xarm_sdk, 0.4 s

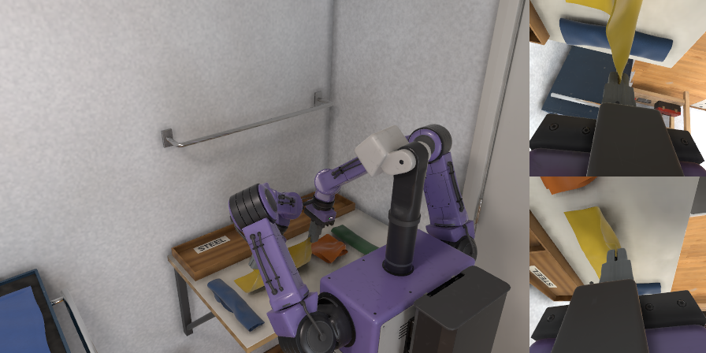R 476 -114 149, 12 16 -98, -99 0 -12, 2. L 473 118 151, 12 50 -86, -99 5 -11, 2. Base. Camera -462 694 1001, 74 -49 -45, -57 -82 -3
right.set_servo_cartesian([475.9, -114.1, 148.7, -172.8, 9.2, -89.1])
right.set_gripper_position(18)
left.set_servo_cartesian([473.1, 117.8, 150.7, -172.8, 30.1, -89.2])
left.set_gripper_position(17)
base.move(0.0, 0.0, 0.0)

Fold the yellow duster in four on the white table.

right.set_servo_cartesian([450.2, -114.7, 125.3, -174.1, 9.2, -89.3])
right.set_gripper_position(0)
left.set_servo_cartesian([447.1, 117.0, 126.7, -174.1, 30.1, -89.4])
left.set_gripper_position(0)
